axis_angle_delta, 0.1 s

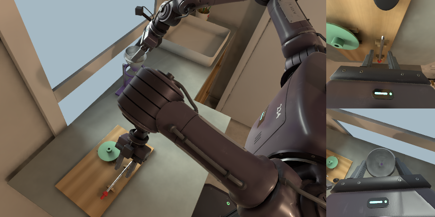R 641 -198 243, 50 22 -84, 40 -91 0, 79. L 455 174 43, 6 57 -82, -99 10 0, 38. Base. Camera 269 406 757, 21 -60 -77, -88 -46 12

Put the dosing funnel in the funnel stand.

right position: 0.1 -0.2 -4.2; rotation: 0.54 -0.81 -0.25 0.4; gripper: 6.9
left position: -0.1 -0.1 -0.8; rotation: -0.44 -0.66 -0.60 0.1
base: 0.0 0.0 0.0
